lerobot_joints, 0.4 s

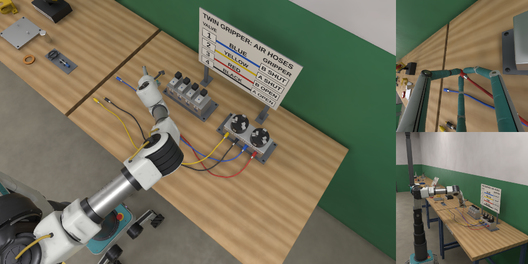R joints 95 11 -135 79 0 -3 -72, 693 198 956, 41 63 -66, -35 -56 -75, 11, tips 0 -11 197, 11 4 198, -12 4 198. Torso joints 433. Camera 319 -464 1998, 29 25 -92, 67 -74 1
{"j1.pos": 95.4, "j2.pos": 10.6, "j3.pos": -135.1, "j4.pos": 79.4, "j5.pos": 0.0, "j6.pos": -2.7, "j7.pos": -72.0, "grip.pos": 6, "thumb_x.pos": 0.0, "thumb_y.pos": -10.6, "thumb_z.pos": 197.5, "index_x.pos": 10.5, "index_y.pos": 4.2, "index_z.pos": 198.0, "middle_x.pos": -12.4, "middle_y.pos": 4.2, "middle_z.pos": 198.1, "t1.pos": 432.7}

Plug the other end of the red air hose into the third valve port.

{"j1.pos": 100.6, "j2.pos": 18.4, "j3.pos": -138.4, "j4.pos": 102.0, "j5.pos": 6.6, "j6.pos": -30.7, "j7.pos": -66.4, "grip.pos": 0, "thumb_x.pos": 0.0, "thumb_y.pos": -8.7, "thumb_z.pos": 197.0, "index_x.pos": -1.0, "index_y.pos": 1.4, "index_z.pos": 194.0, "middle_x.pos": 0.6, "middle_y.pos": 2.2, "middle_z.pos": 194.1, "t1.pos": 432.7}
